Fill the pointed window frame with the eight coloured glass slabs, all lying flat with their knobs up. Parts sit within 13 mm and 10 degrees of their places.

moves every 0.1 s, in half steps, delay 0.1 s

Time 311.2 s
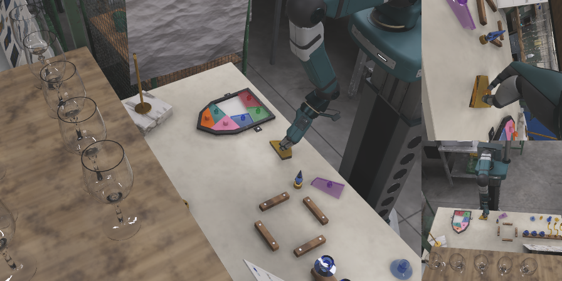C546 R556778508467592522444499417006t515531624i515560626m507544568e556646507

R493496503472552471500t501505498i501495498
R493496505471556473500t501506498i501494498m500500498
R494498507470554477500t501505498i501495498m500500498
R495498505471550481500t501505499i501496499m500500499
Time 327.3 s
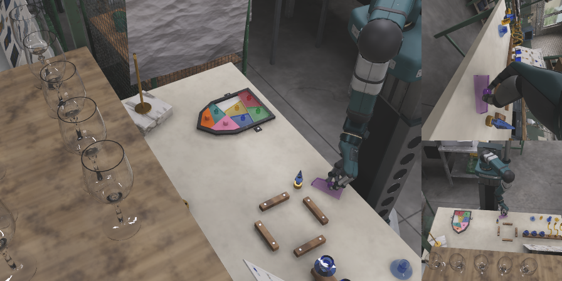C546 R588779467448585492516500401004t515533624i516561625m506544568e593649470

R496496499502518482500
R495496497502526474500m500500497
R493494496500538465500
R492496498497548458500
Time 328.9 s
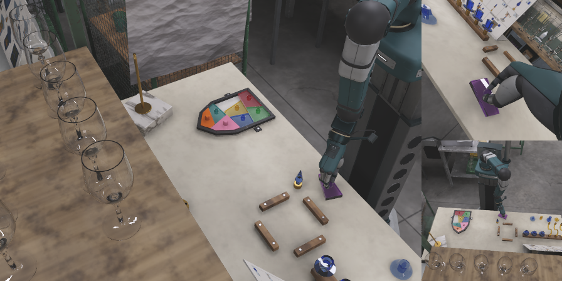C546 R587778468510599492433500426005t515533624i515561625m507545563e586641476

hold
R502498500498504498500
R502498502495508495500
R500500502492516492500
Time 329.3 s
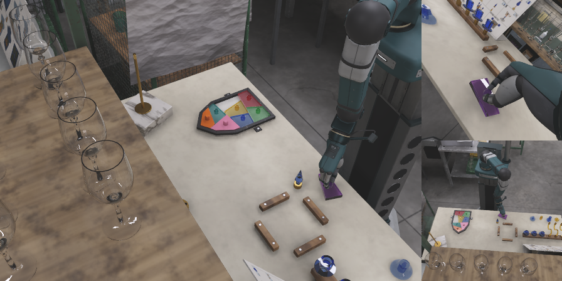C546 R587778467511599491432500427005t515533624i515561625m507545563e586641476

R499500504488522489500
R499500504486524489500
R499500504486524489500
R500500502488518491500
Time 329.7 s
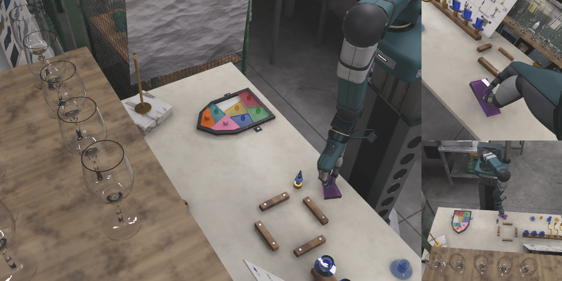C546 R587778468516597480422500438005t515533624i515561625m507545563e584644476

R500500502493512494500
R498496500
R500490500498502500500
R500480500
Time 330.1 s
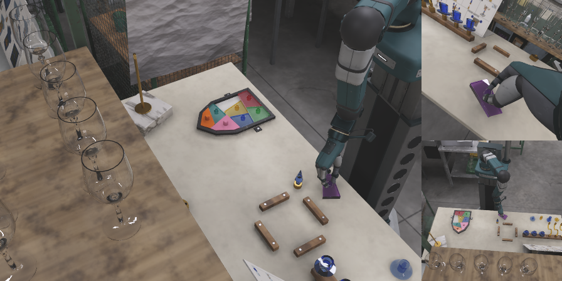C546 R587778468518595475417501444005t515533624i515561625m507545563e584644476

R500468500
R500444500
R500416500
R496390501
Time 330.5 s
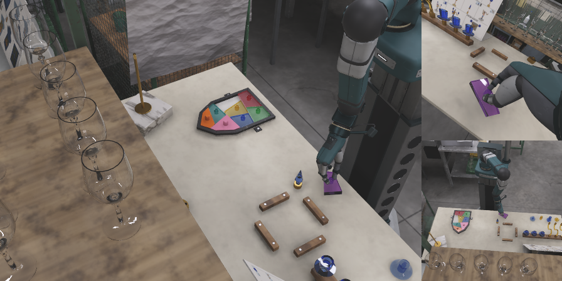C546 R587769468517595474417500444005t515533624i515561625m507545563e585633478

R485378503502504500500
R449390507502512500500
R413412513503520503500
R385438517503524503500
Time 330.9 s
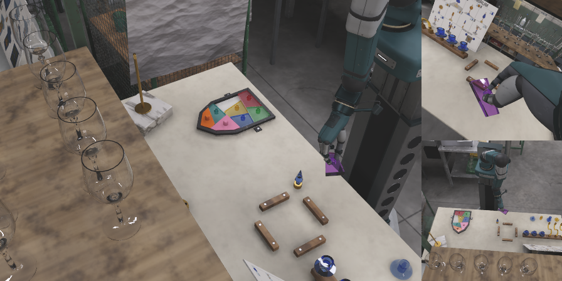C546 R580746469515595474414500449005t515533624i516561625m507545563e587607493

R373458519505524503500
R367472519506522501500
R364480521506520501500
R363486527505520503500
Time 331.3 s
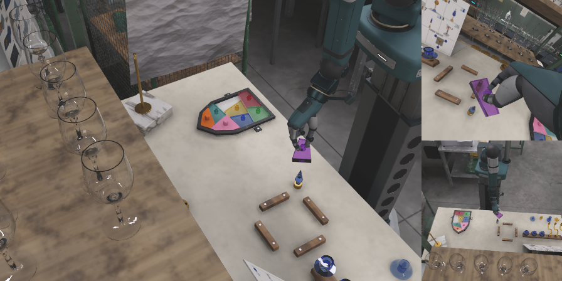C546 R555738472510596476407500464005t515533624i515561625m507545563e582600506

R364490533505518503500
R369492545507518504500
R375494556507518504500
R388496578507518504500
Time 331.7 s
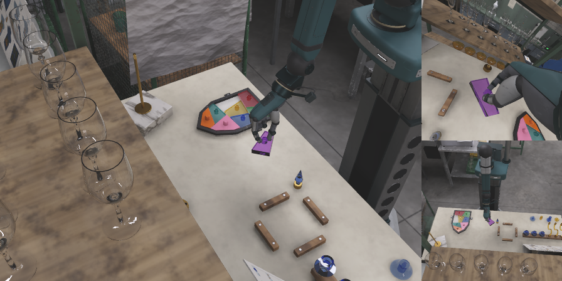C546 R528736479506598479403500476005t515533624i515561625m507545563e574601515

R403498595508518502500
R426502613508520502500
R445504625508520502500
R468504632508520502500
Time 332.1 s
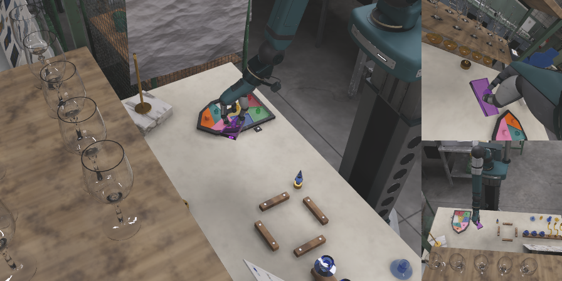C546 R510736499503598483401501490005t515533624i515561625m507545563e568603527

R484506638506522501500
R500508639506522501500
R507512641506522501500
R512516640506524499500
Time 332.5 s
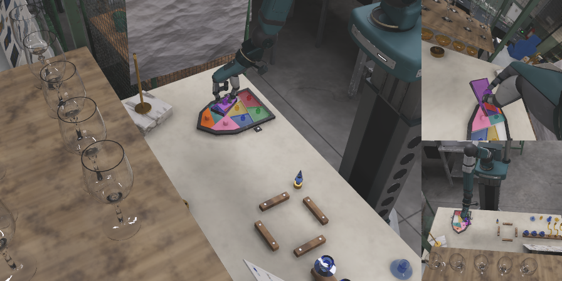C546 R507737526500599487400500505005t515533624i515561625m507545563e566602540

R514522638506524499500
R515534636506524499500
R516550629506522499500
R513578605504518499500
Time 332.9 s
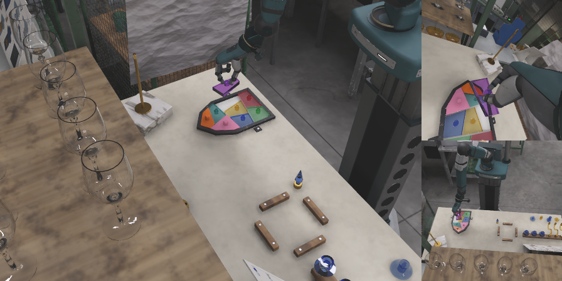C546 R510742553498600491402500522005t515533624i515561625m507545563e562606554

R510600576504514499500
R505606542
R502598517
R503570505
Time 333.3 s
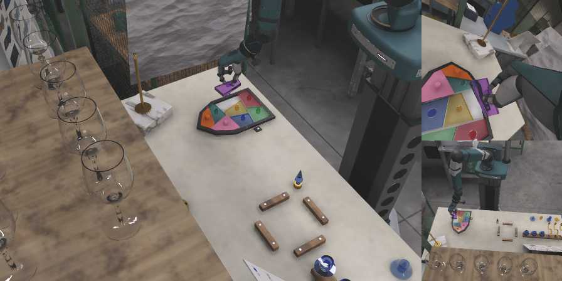C546 R511762566499600493404501530005t515533624i515561625m507545563e553624562

R504542501
R502518500
R500508500
hold
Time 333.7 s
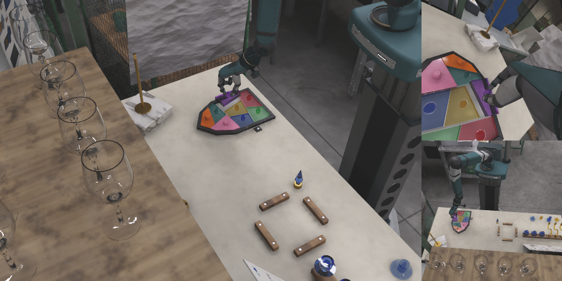C546 R512770566498600493404500529005t515533624i515561625m507545563e551630563

hold
hold
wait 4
R500504500
R500508498
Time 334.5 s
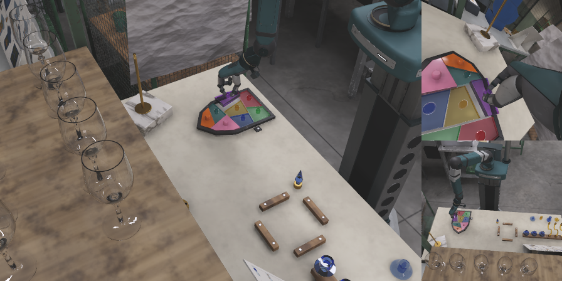C546 R512770566498600493404500529005t515533624i515561625m507545563e551630563

R500510498
R500510498
R500512500
R500514500
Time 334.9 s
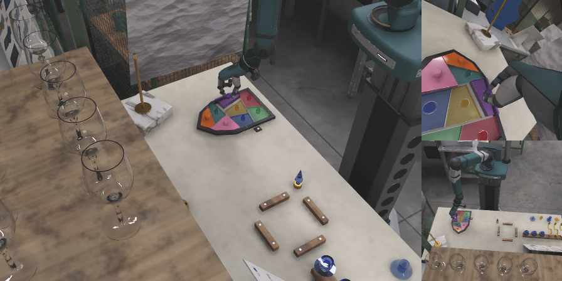C546 R512772566498600493404500529005t515533624i516561625m507545563e550633563

R500514500
R500514500
R500512500
R500508500
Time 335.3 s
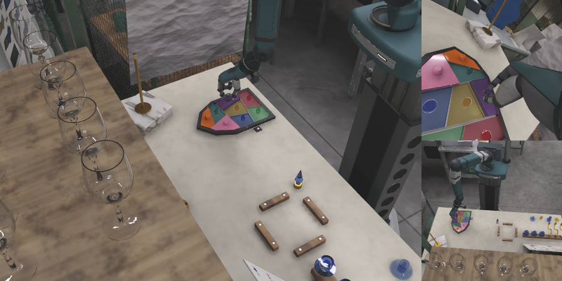C546 R512776566498600493404500529005t515533624i516561625m507545563e550636563

R500506500
R500504498
hold
R500500500
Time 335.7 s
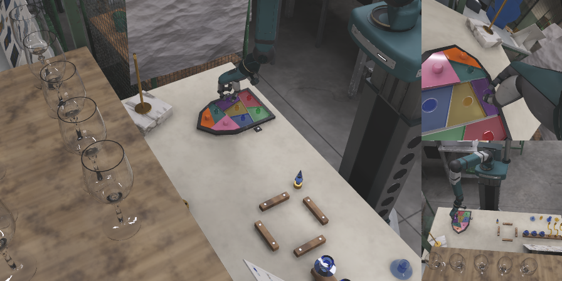C546 R512777565498600493404500529005t515533624i516561625m507545563e549637563

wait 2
Rt500507498i501493498
Rt500502499i500498499
Rt500499500i500501500
Rt500498500i500503500
Rt500498500
hold
R500498500t500494500i500505500m500500501
R500484500t500484500i499514500m500500502
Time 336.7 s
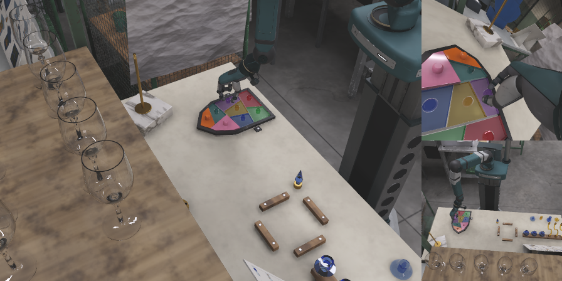C546 R512777566498600493404500529011t515529624i516565625m507545563e549637563

R502466502m500498507
R507436514500502500500i500510500m500498508
R515416534502506500500m500499507
R529418572502514498500m500501505
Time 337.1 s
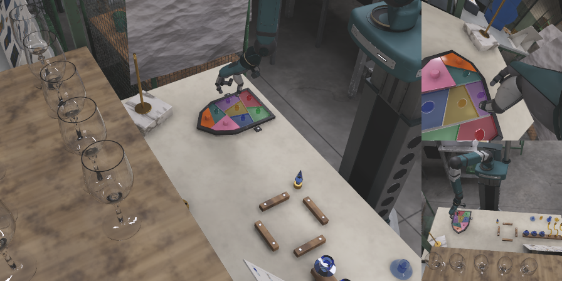C546 R513765569498600494405500531031t515515624i515578625m507542571e553625564

R540436603502522498500
R544452614502524498500
R542464606502522498500
R532476579502516498500
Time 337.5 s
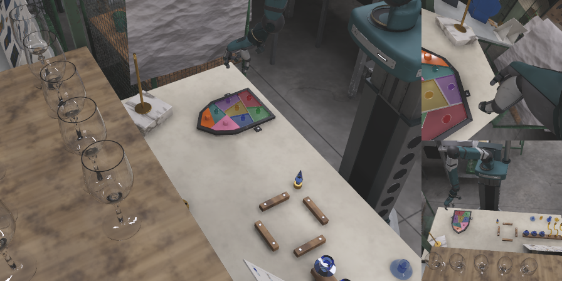C546 R521754589498600496411500546032t515514624i515579625m507544574e563615576

R523484552502510498500
R512494529
hold
R501500504
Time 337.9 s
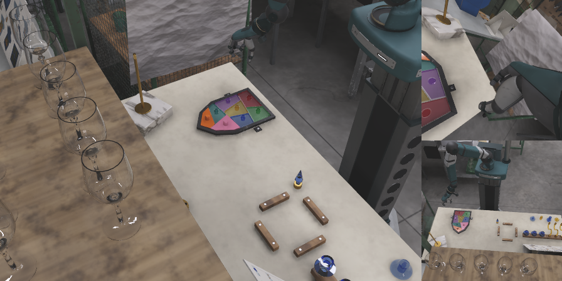C546 R524752596498600497413500550032t515514624i515579625m507544574e566613580

R500500500500500500500
R500500500
hold
hold
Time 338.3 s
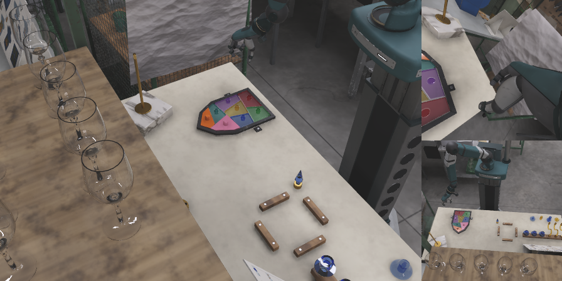C546 R524752596498600497413500550032t515514624i515579625m507544574e566613580

hold
hold
hold
hold
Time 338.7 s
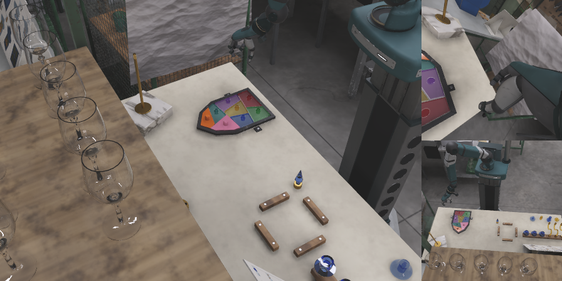C546 R524752596498600497413500550032t515514624i515579625m507544574e566613580

done
